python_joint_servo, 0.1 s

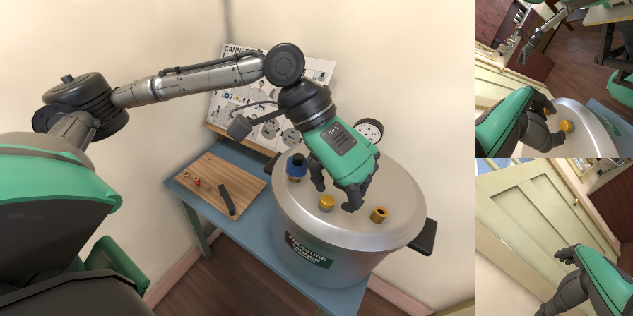R joints -35 0 41 141 31 -20 78, 365 -452 282, 96 22 -16, 23 -97 6, 96, tips 15 -12 123, 21 106 124, 4 106 125, -13 107 122, -28 104 102. L joints 85 60 -71 125 108 -66 -50, 374 73 308, 21 -7 -98, 30 95 -1, 20, tips 15 -22 124, 15 -71 125, 6 -43 72, -10 -40 64, -22 -40 56. Torso joints 248. Base. Head 38 38. Camera 120 53 606, 55 48 -68, 61 -79 -7
right.servo_j([-0.615, 0.004, 0.724, 2.453, 0.540, -0.353, 1.362])
right.gripper.move(0.096)
right.move_thumb(0.015, -0.012, 0.123)
right.move_index(0.021, 0.106, 0.124)
right.move_middle(0.004, 0.106, 0.125)
right.move_ring(-0.013, 0.107, 0.122)
right.move_little(-0.028, 0.104, 0.102)
left.servo_j([1.477, 1.045, -1.231, 2.189, 1.893, -1.151, -0.867])
left.gripper.move(0.020)
left.move_thumb(0.015, -0.022, 0.124)
left.move_index(0.015, -0.071, 0.125)
left.move_middle(0.006, -0.043, 0.072)
left.move_ring(-0.010, -0.040, 0.064)
left.move_little(-0.022, -0.040, 0.056)
torso.move(0.248)
base.move(0.000, 0.000, 0.000)
head.move(0.659, 0.661)

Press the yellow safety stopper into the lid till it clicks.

right.servo_j([-0.615, 0.004, 0.723, 2.452, 0.541, -0.352, 1.362])
left.servo_j([1.505, 0.937, -1.248, 2.082, 1.959, -1.258, -0.819])
left.move_thumb(0.015, -0.021, 0.124)
left.move_middle(0.006, -0.043, 0.074)
left.move_ring(-0.010, -0.040, 0.065)
left.move_little(-0.021, -0.040, 0.058)
